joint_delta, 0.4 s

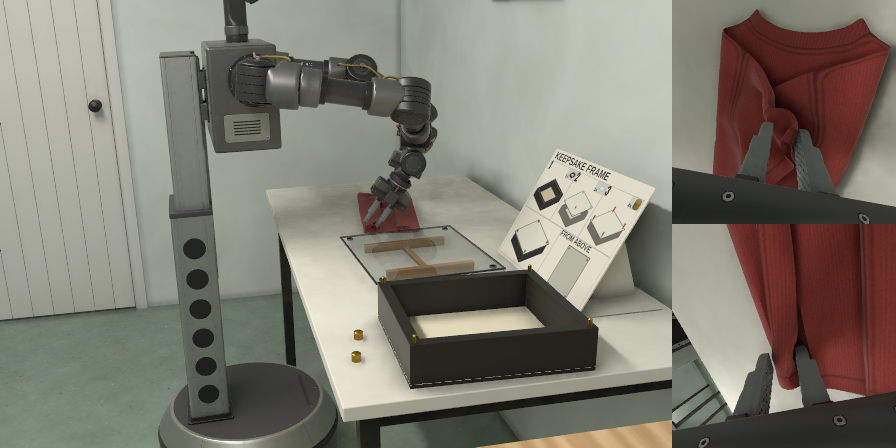R joints 83 13 -118 87 -62 29 -93, 392 -107 28, -55 13 -82, 80 -19 -57, 24. L joints 88 -5 -143 48 -69 50 38, 535 163 39, -44 10 -89, 87 -21 -45, 24. Torso joints 769. Base. Camera -115 -2042 639, 19 94 -29, 98 -21 -4

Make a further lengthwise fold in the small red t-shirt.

R525509515542499447538503 L525535547543506441515503
